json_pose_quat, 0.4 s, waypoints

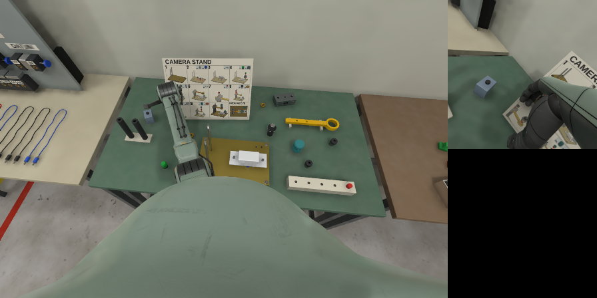R 768 208 102, 0 0 -100, 97 23 0, 79, tips 19 7 149, 31 105 150, 8 105 150, -13 48 80. Base. Camera 96 -4 882, 49 -3 -87, -6 -100 0
{"arm": {"position": [0.768, 0.208, 0.102], "rotation": [0.002, 0.621, 0.783, 0.000], "gripper": 0.079, "thumb": [0.019, 0.007, 0.149], "index": [0.031, 0.105, 0.150], "middle": [0.008, 0.105, 0.150], "ring": [-0.013, 0.048, 0.080]}, "base": [0.000, 0.000, 0.000]}

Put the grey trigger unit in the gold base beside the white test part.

{"arm": {"middle": [0.009, 0.105, 0.150]}, "base": [0.018, 0.000, 0.043]}
